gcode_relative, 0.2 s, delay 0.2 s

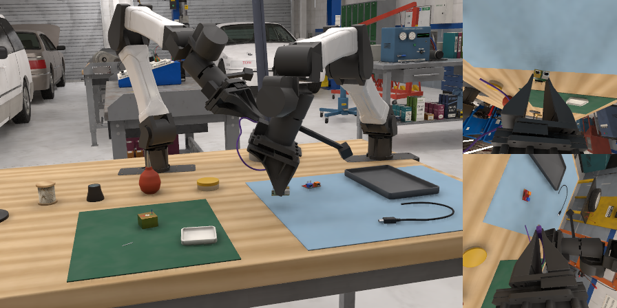R 266 -57 157, 43 60 -68, 37 57 73, 8. L 418 -39 41, -15 -38 -91, 98 -18 -9, 24. Camera 1370 -214 341, -97 8 -23, 9 100 -3

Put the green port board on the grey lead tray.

T1 G91 G1 X5.2 Y8.1 Z-1.8 A-0.4 B-0.3 C-0.1 S3.9
T2 G91 G1 X-11.3 Y9.5 Z0.6 A4.7 B5.7 C15.8 S19.9
